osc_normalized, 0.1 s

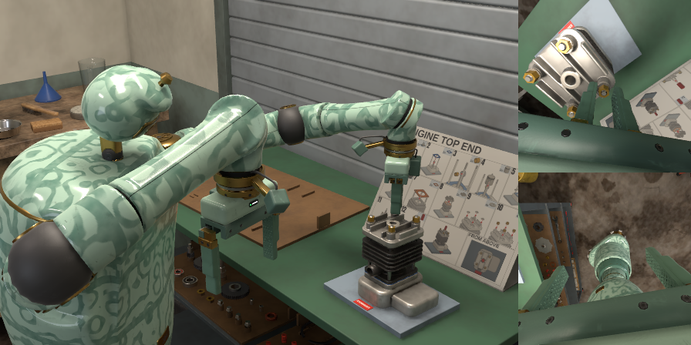R 400 -231 346, 0 0 -100, -44 -90 0, 110. L 583 316 207, 0 0 -100, 3 100 0, 22. Base. Camera 647 -1036 833, -24 89 -38, 97 25 -3

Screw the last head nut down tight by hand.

[0.000, 0.000, 0.000, 0.000, 0.000, 0.000, -1.00, 0.002, 0.004, 0.001, 0.007, 0.002, 0.349, 0.60, 0.000, 0.000, 0.000]
